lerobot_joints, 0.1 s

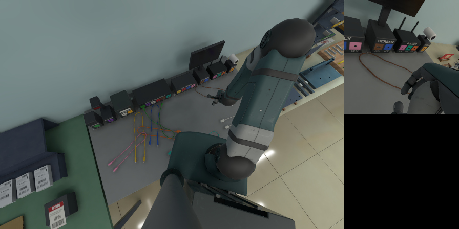R joints 1 45 134 -30 15, 463 14 101, -9 16 -98, 97 -23 -13, 9, tips 18 30 106, 18 64 107, 7 44 74. Torso joints 778. Base. Head 15 69. Camera -6 187 903, 35 9 -93, 25 -97 0
{"j1.pos": 1.3, "j2.pos": 45.5, "j3.pos": 134.0, "j4.pos": -30.1, "j5.pos": 15.0, "grip.pos": 10, "thumb_x.pos": 17.8, "thumb_y.pos": 29.7, "thumb_z.pos": 105.9, "index_x.pos": 17.8, "index_y.pos": 64.1, "index_z.pos": 107.1, "middle_x.pos": 6.6, "middle_y.pos": 43.9, "middle_z.pos": 73.8, "t1.pos": 777.7, "forward.pos": 0.0, "left.pos": 0.0, "turn_left.pos": 0.0, "pan.pos": 14.8, "tilt.pos": 68.8}

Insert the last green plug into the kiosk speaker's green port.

{"j1.pos": -3.8, "j2.pos": 46.3, "j3.pos": 135.4, "j4.pos": -33.7, "j5.pos": 8.7, "grip.pos": 10, "thumb_x.pos": 17.8, "thumb_y.pos": 29.3, "thumb_z.pos": 106.3, "index_x.pos": 17.8, "index_y.pos": 63.7, "index_z.pos": 107.1, "middle_x.pos": 5.7, "middle_y.pos": 43.9, "middle_z.pos": 74.3, "t1.pos": 777.7, "forward.pos": -0.1, "left.pos": 0.0, "turn_left.pos": 0.0, "pan.pos": 14.6, "tilt.pos": 68.8}
